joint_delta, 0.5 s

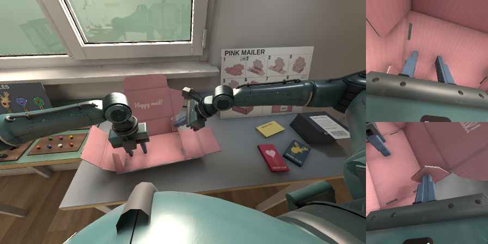R joints 91 56 -105 118 83 -33 -13, 462 -93 57, 33 62 -71, 94 -30 18, 0. L joints 83 30 -92 109 82 -86 79, 402 73 15, 2 -1 -100, -2 -100 1, 39. Torso joints 277. Base. Head -15 45. Camera 106 -22 428, 69 -18 -70, -26 -97 0

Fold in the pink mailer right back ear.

R447684568506867324050500 L486506487497486511493501 T499 B500500500
